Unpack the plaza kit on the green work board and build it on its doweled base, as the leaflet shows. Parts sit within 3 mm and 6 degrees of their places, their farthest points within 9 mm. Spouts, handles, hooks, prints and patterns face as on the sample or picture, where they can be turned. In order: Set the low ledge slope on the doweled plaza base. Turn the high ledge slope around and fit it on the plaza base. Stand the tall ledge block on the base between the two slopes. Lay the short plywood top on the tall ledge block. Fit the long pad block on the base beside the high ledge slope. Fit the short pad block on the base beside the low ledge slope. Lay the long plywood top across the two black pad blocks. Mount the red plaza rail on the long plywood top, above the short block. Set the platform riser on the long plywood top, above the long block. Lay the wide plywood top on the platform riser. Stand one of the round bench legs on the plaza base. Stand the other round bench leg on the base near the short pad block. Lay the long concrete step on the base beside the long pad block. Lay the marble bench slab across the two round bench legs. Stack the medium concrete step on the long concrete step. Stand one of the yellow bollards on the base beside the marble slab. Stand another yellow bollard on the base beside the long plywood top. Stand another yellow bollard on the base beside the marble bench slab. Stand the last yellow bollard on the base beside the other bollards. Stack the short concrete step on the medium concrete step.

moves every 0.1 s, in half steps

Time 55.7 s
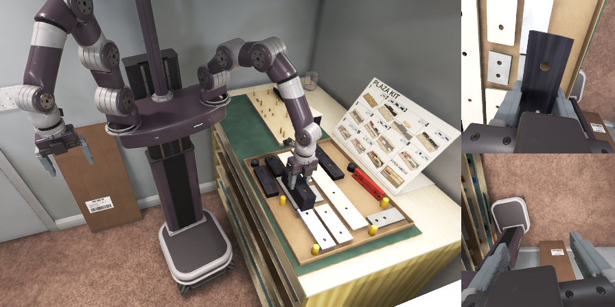C542 R379646402500600501412501453094e394545454 L558694427501600498405501469047e526585459

L517484613502502500500
L517484613
L515484615
L515484615
L517484613
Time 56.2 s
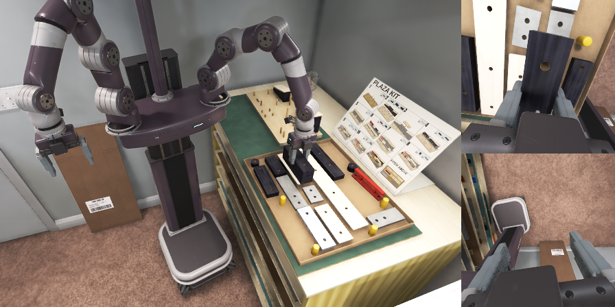C542 R379646402500600501412501453094e394545453 L563691456501600499405501470047e530576476

L517484613
L517484613
L515484615
L517484615
L517484615502502500500
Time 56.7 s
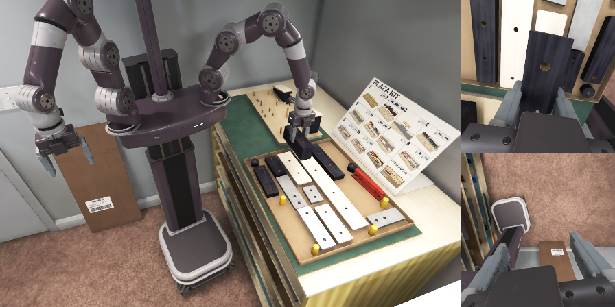C542 R379646402500600501412501453094e394545453 L568687486501600499405501470047e532571494

L517484613
L515484613
L515484613
L517484613
L517484615
